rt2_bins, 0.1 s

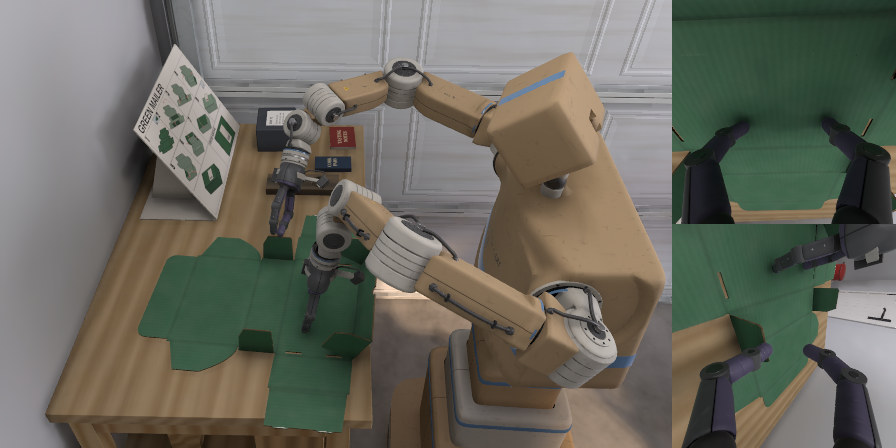R 548 -119 920, 17 74 -65, 13 63 76, 35, tips 0 -21 144, 0 30 147. L 467 26 838, 22 -1 -98, 2 100 0, 85, tips 0 53 146, 0 -49 145. Base. Camera 362 853 1825, 4 -74 -67, -100 -7 1

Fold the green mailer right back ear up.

0 128 139 121 126 129 128 166 128 127 129 128 128 128 128 128 128 128 128 128 85 128 128 128 128 128 128 128 128 128
